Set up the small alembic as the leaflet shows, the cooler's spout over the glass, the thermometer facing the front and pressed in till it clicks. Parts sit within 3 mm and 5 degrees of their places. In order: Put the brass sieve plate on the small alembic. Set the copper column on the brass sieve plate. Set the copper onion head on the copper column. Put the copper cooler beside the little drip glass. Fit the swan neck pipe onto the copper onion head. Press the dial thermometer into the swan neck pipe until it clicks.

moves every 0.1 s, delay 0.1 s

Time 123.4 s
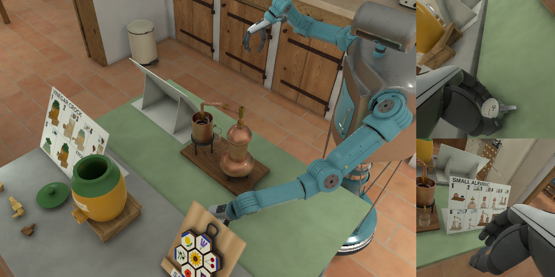C545 R552710600498596474400499506028t515525624i522569625m504568625e619709651 L510794426500600500596500473033t515477625i521429626m504430625e599736438

Lt503473491i499519494m500507498
Lt503472491i499524493m500509497
hold
Lt503479494i499519495m500506499
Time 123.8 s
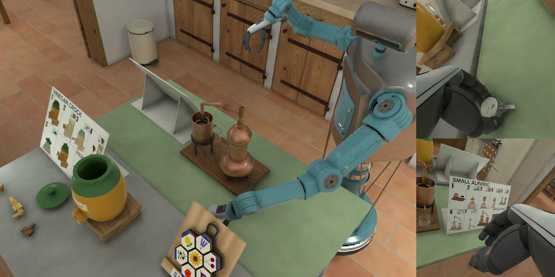C545 R552710600498596474400499506028t515525624i522569625m504568625e619709651 L510794426500600500596500473030t514474624i521428625m504431624e599736438

Lt503480495i499517496m500505499
hold
hold
L500489500
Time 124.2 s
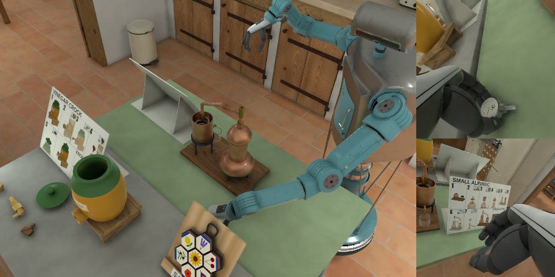C545 R552710600498596474400499506028t515525624i522569625m504568625e619709651 L510794426500600500596500473030t514475624i521429626m504432625e599736438

L500475500499499501500
L500460501496499504500
L502452504493500506500
L503447506491500509500t504477493i500517495
